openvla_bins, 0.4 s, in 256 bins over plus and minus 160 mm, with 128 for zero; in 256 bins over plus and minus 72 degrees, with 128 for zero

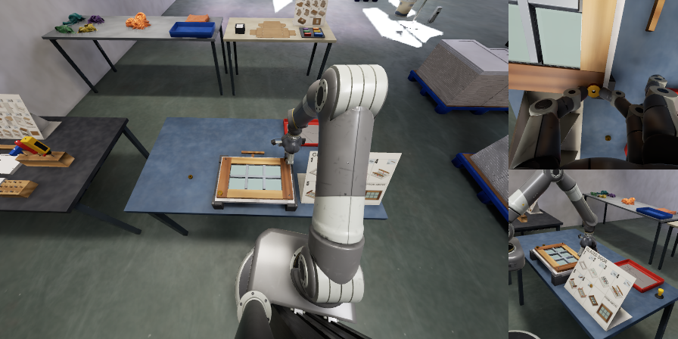R 184 -63 945, 0 54 84, -2 -84 54, 19, tips 0 -21 175, 30 103 173, 0 21 177, -30 102 174. Base. Head 11 57. Camera 1679, 0 -54 -84

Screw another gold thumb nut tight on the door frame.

128 128 128 128 174 200 6 128 128 128 128 128 128 128 128 128 128 128 128 128 128 128 128 128
